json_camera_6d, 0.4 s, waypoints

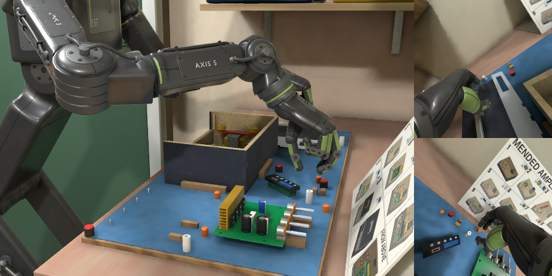R 192 50 852, 1 96 29, 98 5 -21, 23, tips 15 28 124, 23 66 125, 6 66 125, -10 40 66, -22 39 60. L 247 -59 1233, 17 96 23, -93 8 35, 13, tips 15 -27 124, 15 -67 125, 7 -43 74, -10 -40 66, -21 -39 60. Base. Camera 390, -1 -96 -29
{"right": {"position": [0.192, 0.050, 0.852], "rotation": [0.219, -0.289, 0.932, 0.976, 0.051, -0.213], "gripper": 0.023, "thumb": [0.015, 0.028, 0.124], "index": [0.023, 0.066, 0.125], "middle": [0.006, 0.066, 0.125], "ring": [-0.010, 0.040, 0.066], "little": [-0.022, 0.039, 0.060]}, "left": {"position": [0.247, -0.059, 1.233], "rotation": [-0.320, 0.272, -0.908, -0.932, 0.084, 0.353], "gripper": 0.013, "thumb": [0.015, -0.027, 0.124], "index": [0.015, -0.067, 0.125], "middle": [0.007, -0.043, 0.074], "ring": [-0.010, -0.040, 0.066], "little": [-0.021, -0.039, 0.060]}, "base": [0.000, 0.000, 0.000]}

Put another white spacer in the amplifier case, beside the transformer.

{"right": {"position": [0.195, 0.051, 0.854], "rotation": [0.218, -0.289, 0.932, 0.976, 0.052, -0.212], "gripper": 0.024, "thumb": [0.015, 0.027, 0.124], "index": [0.023, 0.066, 0.125], "middle": [0.006, 0.067, 0.126], "ring": [-0.010, 0.040, 0.066], "little": [-0.021, 0.039, 0.060]}, "left": {"position": [0.250, -0.058, 1.234], "rotation": [-0.320, 0.270, -0.908, -0.932, 0.083, 0.353], "gripper": 0.013, "thumb": [0.015, -0.028, 0.124], "index": [0.015, -0.067, 0.125], "middle": [0.006, -0.043, 0.074], "ring": [-0.010, -0.040, 0.066], "little": [-0.021, -0.039, 0.060]}, "base": [0.000, 0.000, 0.000]}
